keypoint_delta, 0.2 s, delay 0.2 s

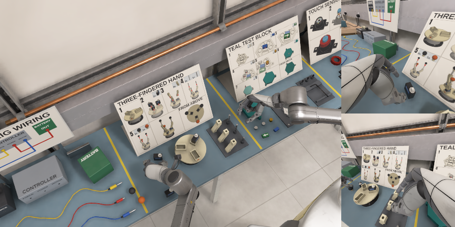R 253 1213 715, -52 77 -37, -58 0 82, 17, tips 15 27 134, 16 74 135, 7 47 80, -11 43 71. L -131 1333 567, 2 77 64, 100 0 -3, 31, tips 13 -18 134, 16 -83 136, 7 -47 80, -11 -43 72. Camera 1407, -4 85 52, 100 5 0

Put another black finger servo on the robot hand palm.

R500500500503500497498500504t500500500i500500500m500500500r500500500 L500506506504500500495500500t500500500i500499500m500500501r500500500
